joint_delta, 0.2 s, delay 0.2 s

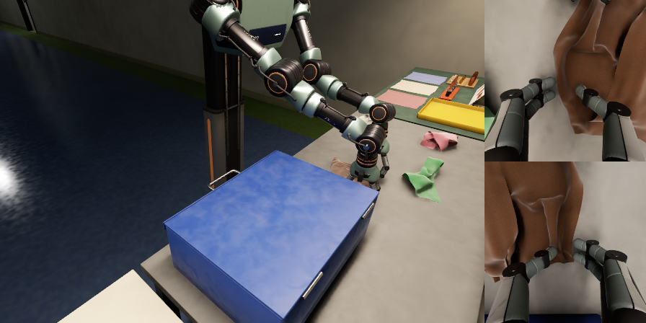R joints 48 -11 20 3 -66 2, 611 -78 838, 2 17 -98, 100 8 4, 24, tips 0 -21 146, 12 20 147, -12 19 146. L joints 31 -12 50 2 -72 24, 593 65 840, 13 -24 -96, -94 -33 -5, 30, tips 0 24 145, 12 -23 146, -12 -23 147. Torso joints 849. Base. Camera 808 -922 1458, -55 64 -54, 75 66 0

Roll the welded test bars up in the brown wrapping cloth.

R500500498500502500489t500505500i500494500m500495500 L500500499500500500490t500495500i500505500m500507500 B500500500
